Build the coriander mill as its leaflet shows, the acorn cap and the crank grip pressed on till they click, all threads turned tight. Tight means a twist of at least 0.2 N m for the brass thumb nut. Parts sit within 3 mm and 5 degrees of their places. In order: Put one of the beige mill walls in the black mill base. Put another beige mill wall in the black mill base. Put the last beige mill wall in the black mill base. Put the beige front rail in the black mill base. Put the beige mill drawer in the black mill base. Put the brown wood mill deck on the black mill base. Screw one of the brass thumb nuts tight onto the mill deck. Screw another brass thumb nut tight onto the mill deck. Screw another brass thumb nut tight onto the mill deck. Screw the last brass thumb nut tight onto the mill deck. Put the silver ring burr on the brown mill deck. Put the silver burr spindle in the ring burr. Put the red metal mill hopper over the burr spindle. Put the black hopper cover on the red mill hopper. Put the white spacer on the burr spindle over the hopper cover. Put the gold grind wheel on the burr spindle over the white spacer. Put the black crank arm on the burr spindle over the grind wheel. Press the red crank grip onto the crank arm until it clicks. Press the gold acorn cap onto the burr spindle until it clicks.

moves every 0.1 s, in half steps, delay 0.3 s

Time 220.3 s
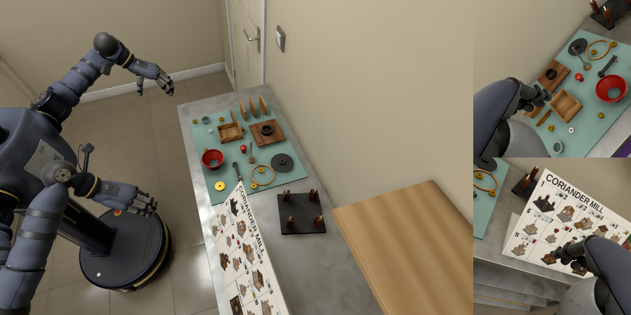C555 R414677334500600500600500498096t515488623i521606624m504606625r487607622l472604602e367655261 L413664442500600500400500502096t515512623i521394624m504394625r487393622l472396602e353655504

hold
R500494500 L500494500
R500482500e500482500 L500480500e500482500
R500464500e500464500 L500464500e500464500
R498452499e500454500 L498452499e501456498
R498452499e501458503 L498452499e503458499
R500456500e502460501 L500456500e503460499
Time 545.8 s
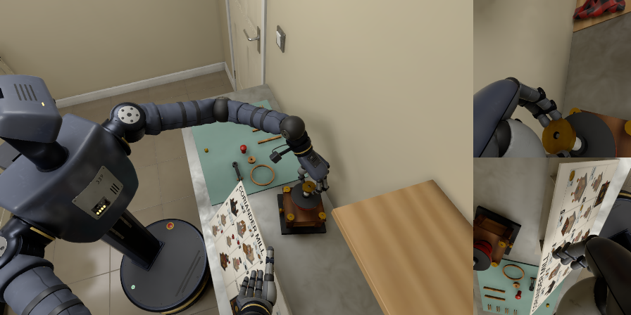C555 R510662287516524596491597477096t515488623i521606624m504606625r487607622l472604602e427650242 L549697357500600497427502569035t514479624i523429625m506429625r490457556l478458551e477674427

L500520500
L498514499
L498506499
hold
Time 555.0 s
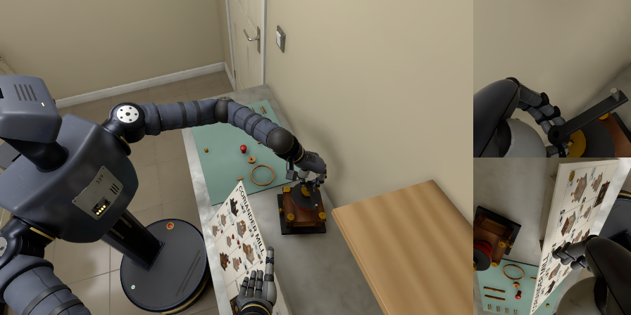C555 R510662287516524596491597477096t515488623i521606624m504606625r487607622l472604602e427650242 L549693357501600491400501497015t516470624i525440626m507440625r490457556l478458551e479671423

L500510500
L500510500
L498510499
L498510499
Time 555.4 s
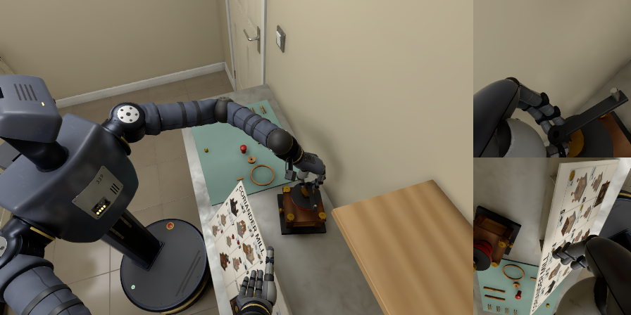C555 R510662287516524596491597477096t515488623i521606624m504606625r487607622l472604602e427650242 L549696358501599490400501498015t516470624i525440626m507440625r490457556l478458551e478672425

L498510499
L500512500
L500512500e498498506
L499510502
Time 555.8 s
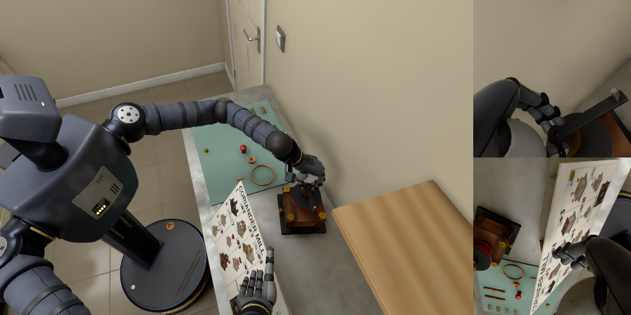C555 R510662287516524596491597477096t515488623i521606624m504606625r487607622l472604602e427650242 L549698358501599490400501498015t516470624i525440626m507440625r490457556l478458551e478673425

L499508502
L498506499
hold
hold
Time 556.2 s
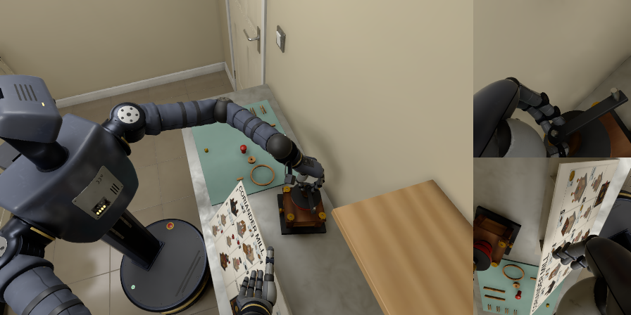C555 R510662287516524596491597477096t515488623i521606624m504606625r487607622l472604602e427650242 L549701358501599490400501498015t516470624i525440626m507440625r490457556l478458551e478673426

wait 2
Lt502485495i498509497m499506498
Lt500496499i499502499m500501499
Lt500501500i500499500m500499500
Lt500502500i500498500m500497500
Lt500503500i500497500m500497500
Lt500505500i500493500m500494500r500501501l500500501
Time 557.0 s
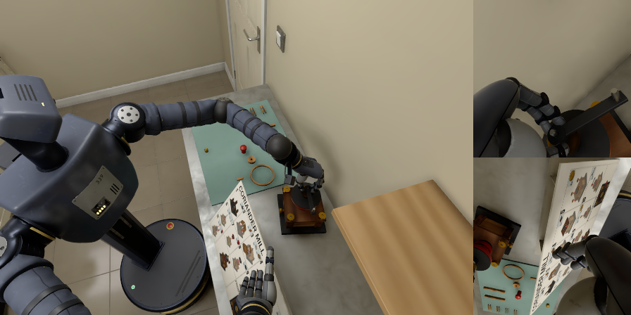C555 R510662287516524596491597477096t515488623i521606624m504606625r487607622l472604602e427650242 L549701358501599490400501498017t516471624i525439626m506440625r490457556l478458551e477674426

Lt500512499i500485499m500486500r500502504l500502504
Lt500516500i499481500m500481501l501503504
Lt500512500m500485500r500502506l500501504
Lr500500504l501500502
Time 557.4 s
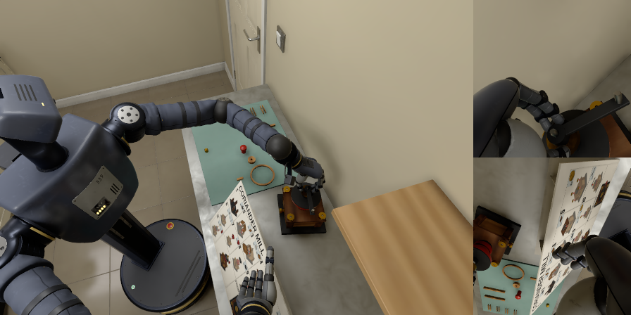C555 R510662287516524596491597477096t515488623i521606624m504606625r487607622l472604602e427650242 L549701358501599490400501498026t516475624i525434626m506435625r490457556l478458551e477674426

Lr500500503l500500502
Lm500499500r500500502
Lr500500502l500500502
Lr500500502
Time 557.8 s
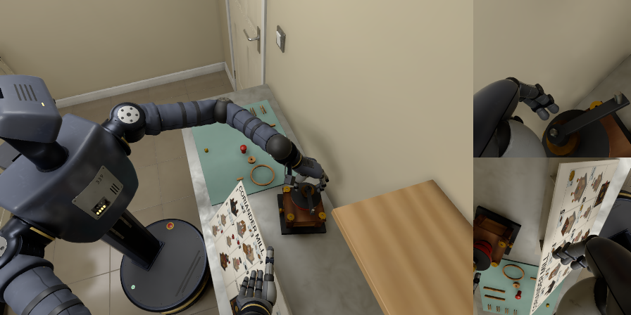C555 R510662287516524596491597477096t515488623i521606624m504606625r487607622l472604602e427650242 L549701358501599490400501498056t515489624i524417626m507418625r490459562l478460556e477674426

L499492502r500500502l501500502
L496472505
L488460516501500498500
L463466548503500500500l500500501
L442484579
L431506596502500501500t499500500
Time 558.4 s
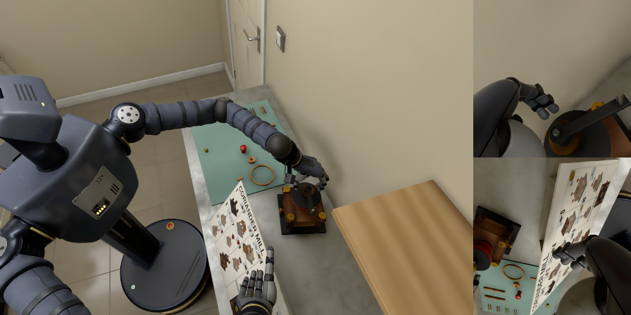C555 R510662287516524596491597477096t515488623i521606624m504606625r487607622l472604602e427650242 L549699358501599490400501498057t516489624i524417626m507417625r490459565l479461558e478673426

L427524601504500501500
L426534599504498501500
L428540596503498502500
L429544595505500504500
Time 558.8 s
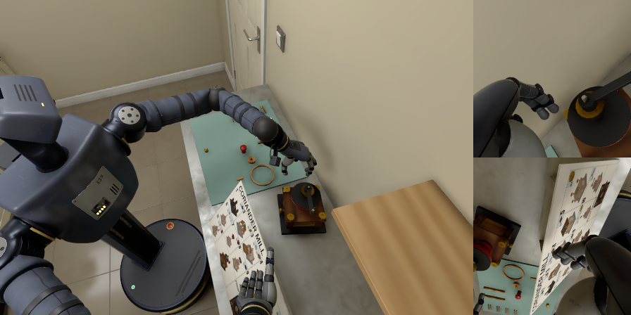C555 R510662287516524596491597477096t515488623i521606624m504606625r487607622l472604602e428650242 L538695373502600491400502498057t515489624i524417626m507417625r490459566l479461559e469670441

L431548593
L431550593504500501500
L432552591e420402529
L433556590503498502500
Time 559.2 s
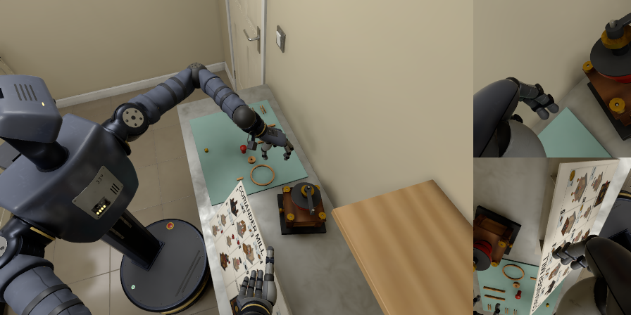C555 R510662287516524596491597477096t515488623i521606624m504606625r487607622l472604602e428650242 L523704394502600495400501497057t515489624i524417626m507417625r490459566l479461559e449658462

L434558588503498502500
L436564587504500501500
L442564579
L453560565502500501500
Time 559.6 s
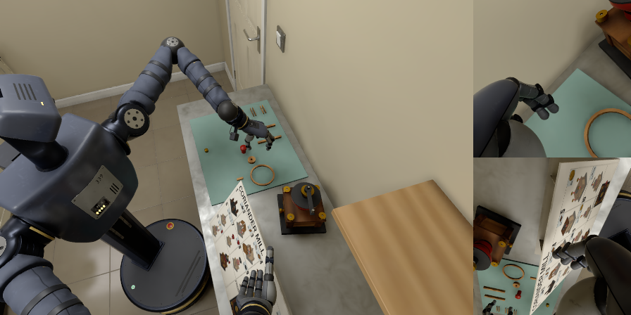C555 R510662287516524596491597477096t515488623i521606624m504606625r487607622l472604602e427649242 L508715415501600498400501496057t515489624i524417626m507417625r490459566l479461559e431636470

L466552547
L483542525
L494530508
hold
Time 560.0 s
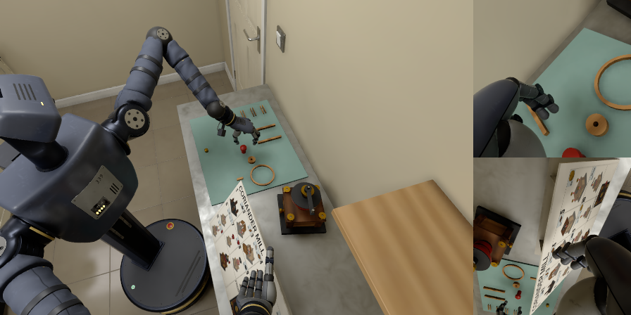C555 R510662287516524596491597477096t515488623i521606624m504606625r487607622l472604602e427650242 L495729432501600499400501496057t515489624i524417626m507417625r490459566l479461559e423629470

L500502500
hold
hold
L499512502503500500500t500495500i500504500m500505500
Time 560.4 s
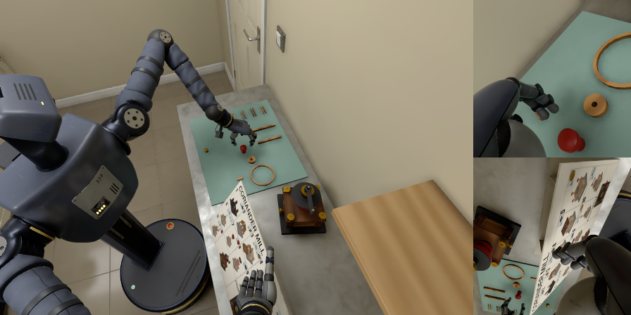C555 R510662287516524596491597477096t515488623i521606624m504606625r487607622l472604602e427650242 L493736435500600500400500496057t515489624i524417626m507417625r490459566l479461559e423631471

L499524502
L500528500t500495500i500504500m500505500
L500528500t500496500i500505500m500505500
L498522499t500496500i500505500m500505500
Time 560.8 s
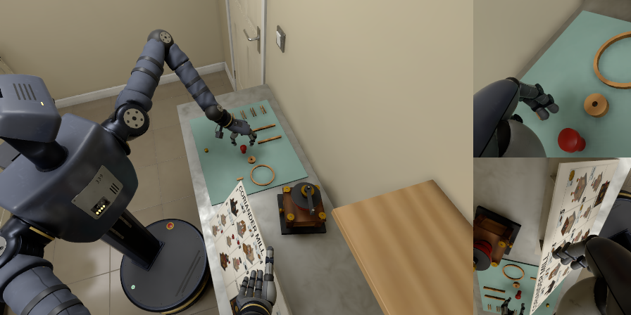C555 R510662287516524596491597477096t515488623i521606624m504606625r487607622l472604602e427650242 L492737435500600501400501496056t515489624i524417626m507418625r490459566l479461559e424632471

L500514500t500496500i500506500m500505500
L500506500t500496500i500506500m500505500
Lt500496500i500506500m500505500
Lt500496500i500506500m500505500
